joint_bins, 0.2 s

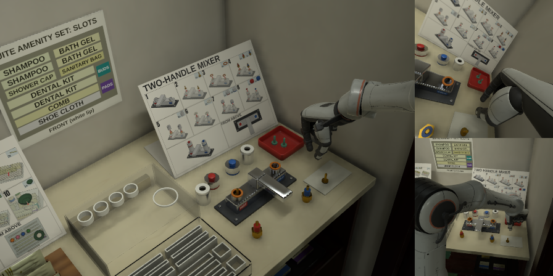R joints 31 7 118 19 24 -41, 574 -245 80, 0 -1 -100, 96 -28 0, 6, tips 22 47 177, 22 86 179, 9 62 105, -14 57 93, -31 55 84. Torso joints 408. Base. Camera -11 595 964, 61 -47 -64, -64 -76 -6

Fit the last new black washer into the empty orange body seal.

141 121 136 164 146 55 11 128 128 128 128 128 128 128 128 128 128 128 128 128 128 128 128 128 128 128
